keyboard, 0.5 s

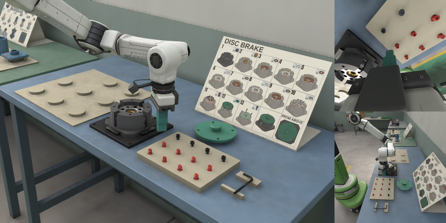R -1 571 1075, 0 100 0, 28 1 -96, 0. Base. Camera 641, 1 43 90, 100 -3 0

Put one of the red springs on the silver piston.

> f4
